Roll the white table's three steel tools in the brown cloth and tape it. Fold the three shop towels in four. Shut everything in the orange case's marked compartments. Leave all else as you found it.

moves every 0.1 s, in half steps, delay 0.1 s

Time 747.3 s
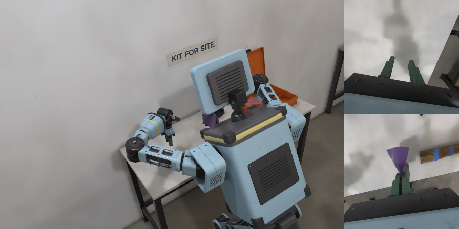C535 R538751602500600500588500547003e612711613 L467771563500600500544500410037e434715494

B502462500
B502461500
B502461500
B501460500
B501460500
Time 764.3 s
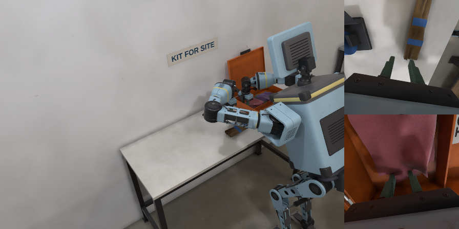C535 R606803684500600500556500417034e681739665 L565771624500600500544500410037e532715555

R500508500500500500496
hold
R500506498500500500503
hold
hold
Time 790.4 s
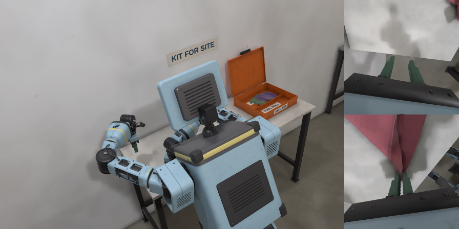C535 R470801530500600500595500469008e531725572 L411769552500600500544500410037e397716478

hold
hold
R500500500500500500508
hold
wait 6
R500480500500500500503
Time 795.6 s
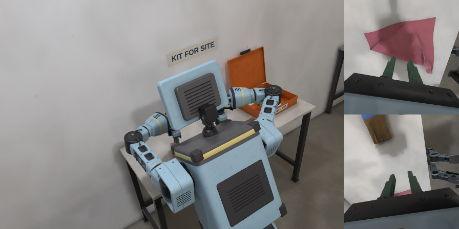C535 R545773586500600500544500410033e622716579 L477783571500600500528500404031e429722514

R502502502 L549538512
L535544509e528518514
R500500500 L529546508
L525542506
L521534505
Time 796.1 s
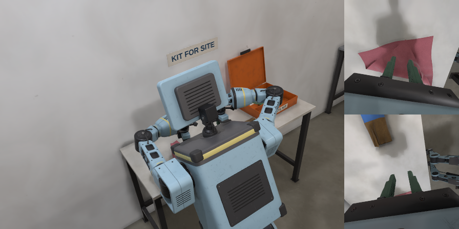C535 R546773587500600500544500410033e622716578 L488794574500600500527500404031e438727519

L516524504
L508516501
L504508501
hold
hold
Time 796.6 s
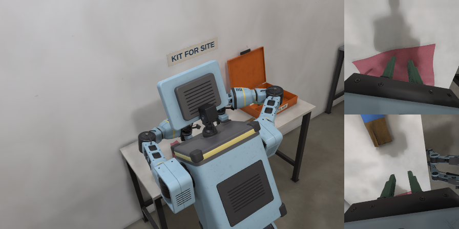C535 R546773587500600500544500410033e622716578 L491798575500600500527500404031e440730520

hold
L498506500
L496514499
L496518499
L496518499500500500503
L496516499
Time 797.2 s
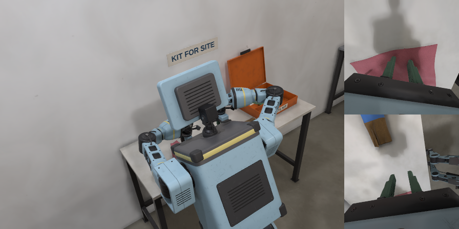C535 R546773587500600500544500410033e622716578 L490801575500600500527500404031e440731520

L496516499
hold
L498504500500500500497
hold
hold
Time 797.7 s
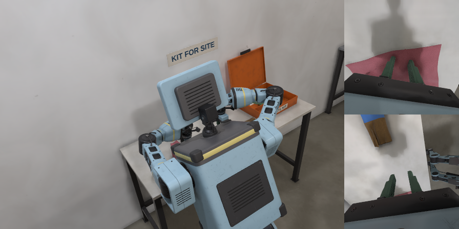C535 R546773587500600500544500410033e622716578 L489804575500600500527500404031e439733520

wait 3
L500502500500500500503
L500504500
L500506500
L500506500500500500497
L500508500
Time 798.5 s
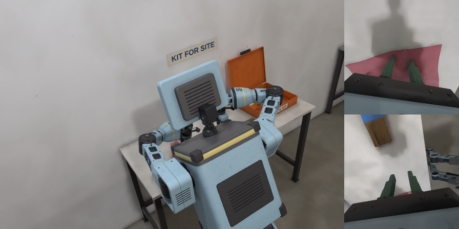C535 R546773587500600500544500410033e622716578 L489804575500600500527500404034e439733520

L500506500
hold
L500506500500500500496
hold
L500504498
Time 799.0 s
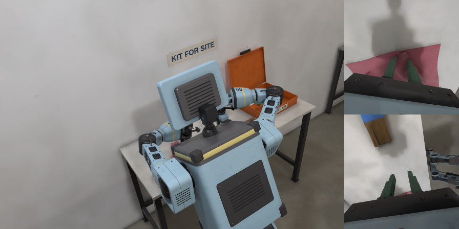C535 R546773587500600500544500410033e622716578 L489804575500600500527500404028e439733520

hold
L500506500500500500494
hold
L500504498
hold
L500506500498500500496
hold
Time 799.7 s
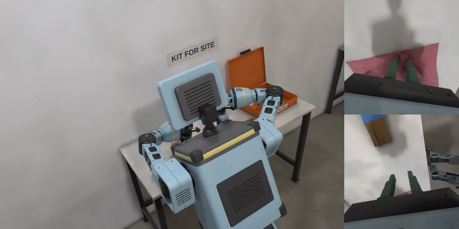C535 R546773587500600500544500410033e622716578 L489804575500600500527500404018e439733520

hold
hold
L500504498500500500494
hold
hold
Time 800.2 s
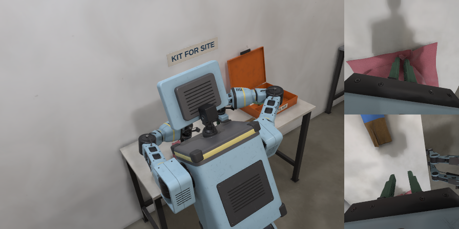C535 R546773587500600500544500410033e622716578 L489804575500600500527500404012e439733520

L500506500
L500506500500500500494
L500506500500500500494
L498504500500500500495
hold
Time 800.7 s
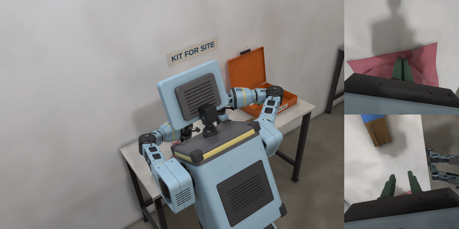C535 R546773587500600500544500410033e622716578 L489804575500600500527500404003e439733520

L500506500
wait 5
L500504500
hold
hold
R492498497 L496498497500502500500
R485498494 L494492497500502498500
R481498491 L490484498501502496500
R483498491 L488478498501502494500
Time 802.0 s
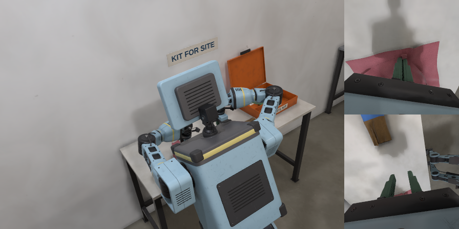C535 R544773586500600500544500410033e621716579 L489804574501600501526500403001e438733519

R483498491 L482472497501502492500
R481498491e481490507 L478468497502502490500
R481498491e485486506 L472466496502502488500
R483496491e487494506 L466464495502504484500
R483496491e483498507 L458462494503504480500
